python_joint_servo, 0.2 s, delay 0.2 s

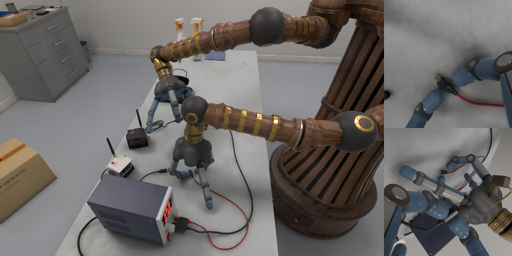R joints -10 108 116 84 -78 -109 -132, 781 -316 125, 23 78 -58, 29 52 80, 7, tips 0 -13 162, 116 0 177, 0 14 162, -116 0 177. L joints -10 80 -69 43 65 -93 37, 833 -168 2, 8 -1 -100, -97 21 -8, 24, tips 0 22 163, 146 0 158, 0 -22 163, -146 0 157. Torso joints 88. Camera 1087 236 654, -41 -62 -67, -82 57 -4
right.servo_j([-0.181, 1.890, 2.028, 1.462, -1.355, -1.911, -2.305])
right.gripper.move(0.007)
right.move_thumb(0.000, -0.013, 0.162)
right.move_index(0.116, 0.000, 0.177)
right.move_middle(0.000, 0.014, 0.162)
right.move_ring(-0.116, 0.000, 0.177)
left.servo_j([-0.171, 1.400, -1.200, 0.756, 1.127, -1.626, 0.651])
left.gripper.move(0.024)
left.move_thumb(0.000, 0.022, 0.163)
left.move_index(0.146, 0.000, 0.158)
left.move_middle(0.000, -0.022, 0.163)
left.move_ring(-0.146, 0.000, 0.157)
torso.move(0.088)

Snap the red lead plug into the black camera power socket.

right.servo_j([-0.180, 1.890, 2.029, 1.460, -1.355, -1.911, -2.304])
right.gripper.move(0.000)
right.move_thumb(0.000, -0.006, 0.157)
right.move_index(0.116, 0.000, 0.176)
right.move_middle(0.000, 0.003, 0.155)
left.servo_j([-0.171, 1.396, -1.200, 0.756, 1.124, -1.621, 0.651])
left.gripper.move(0.022)
left.move_thumb(0.000, 0.020, 0.164)
left.move_middle(0.000, -0.020, 0.163)
